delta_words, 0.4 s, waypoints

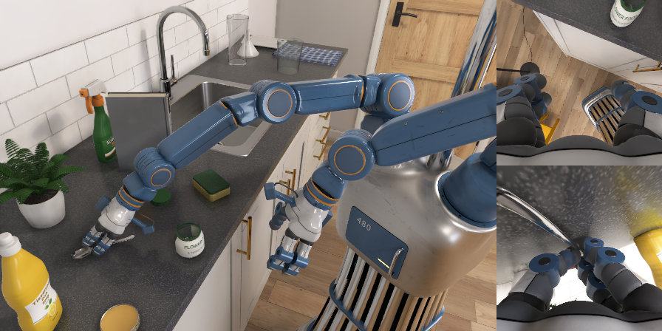R -329 635 610, -62 72 -32, 13 -30 -94, 0, tips 0 -9 115, 15 9 120, -15 5 118. L 71 510 496, -47 88 -2, -4 0 100, 81, tips 0 53 116, 15 -51 118, -15 -51 118. Camera 662, 1 57 82, 100 -2 0

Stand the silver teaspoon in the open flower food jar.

R right 38 down 2 away 24 ccw 1t500502500i500496498m500501501 L right 0 open 2t500500500i500500500m500500500
